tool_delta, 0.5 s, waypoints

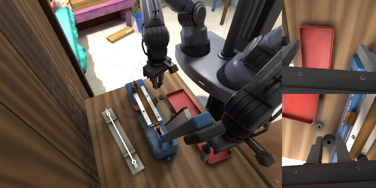R 19 532 499, 0 100 1, -76 0 -66, 22. L 194 541 206, 0 100 0, -94 0 -35, 110. Base. Camera 666, -8 76 64, 99 10 0

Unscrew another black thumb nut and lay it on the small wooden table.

R452454516501500629489 L500500500 B500500500
